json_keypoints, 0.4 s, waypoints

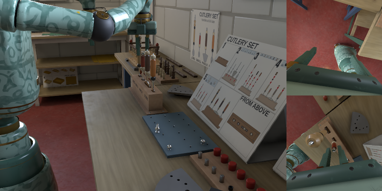R 569 -14 185, 1 1 -100, 94 -35 1, 23. L 387 317 190, 0 0 -100, 0 -100 0, 110. Base. Camera 295 -1134 402, 22 92 -33, 97 -24 -1
{"right": {"points": [566.9, -14.6, 304.8, 548.5, -6.4, 184.6, 588.8, -21.5, 185.1]}, "left": {"points": [387.5, 316.9, 309.9, 387.5, 251.9, 189.9, 387.3, 381.9, 189.9]}, "base": [0.0, 0.0, 0.000]}

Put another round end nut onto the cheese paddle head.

{"right": {"points": [567.6, -14.5, 305.2, 548.4, -8.2, 185.0, 590.0, -19.4, 185.5]}, "left": {"points": [387.3, 316.8, 309.9, 387.4, 251.8, 189.9, 387.2, 381.8, 189.9]}, "base": [0.0, 0.1, 0.000]}
